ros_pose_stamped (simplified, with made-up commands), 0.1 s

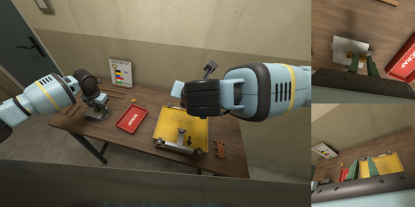R 461 -78 1101, 76 0 -65, -16 -97 -19, 26. L 504 326 896, 0 0 -100, -18 -98 0, 23. Base. Camera 116 5 1421, 66 5 -75, 7 -100 0
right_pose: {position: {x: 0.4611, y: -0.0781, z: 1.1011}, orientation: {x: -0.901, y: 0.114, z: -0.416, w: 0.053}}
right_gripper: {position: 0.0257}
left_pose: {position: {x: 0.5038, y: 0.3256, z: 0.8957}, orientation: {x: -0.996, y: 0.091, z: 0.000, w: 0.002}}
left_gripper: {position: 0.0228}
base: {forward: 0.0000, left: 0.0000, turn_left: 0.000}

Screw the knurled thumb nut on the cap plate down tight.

right_pose: {position: {x: 0.4610, y: -0.0779, z: 1.1013}, orientation: {x: -0.901, y: 0.114, z: -0.416, w: 0.053}}
left_pose: {position: {x: 0.5038, y: 0.3266, z: 0.8957}, orientation: {x: -1.000, y: -0.010, z: 0.000, w: 0.002}}
left_gripper: {position: 0.0328}
